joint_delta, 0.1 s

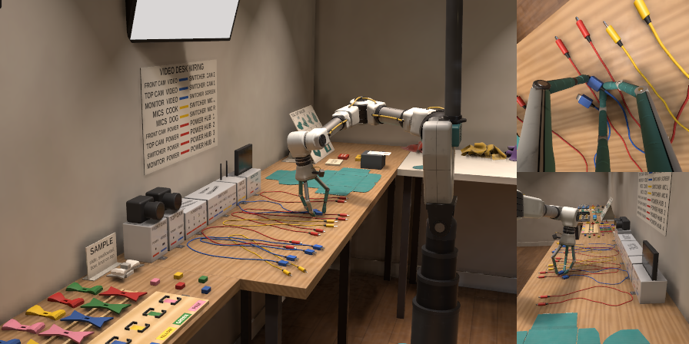R joints 98 34 -105 113 98 -87 43, 486 -116 14, -18 -12 -98, 81 55 -22, 22, tips 0 -38 200, 6 4 200, -6 4 200. Torso joints 336. Base. Camera -154 2177 717, 35 -91 -22, -93 -36 0

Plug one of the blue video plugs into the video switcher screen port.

R476361486278640343427498t500498500i499499500m502499500 B500500500
